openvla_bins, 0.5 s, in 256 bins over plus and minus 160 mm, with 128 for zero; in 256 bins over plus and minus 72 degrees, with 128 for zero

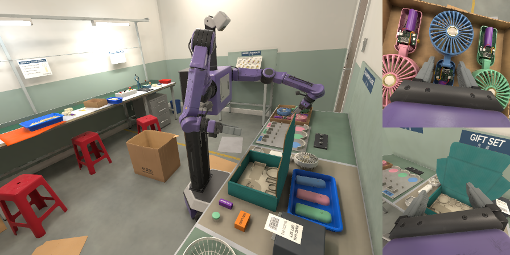R 193 13 782, 98 17 -11, -13 9 -99, 94. L 770 -107 1364, -37 66 65, 56 -40 73, 56. Base. Camera 574, -11 -90 -41

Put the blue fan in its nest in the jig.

128 128 128 128 128 128 255 127 118 123 128 127 128 95 128 128 128
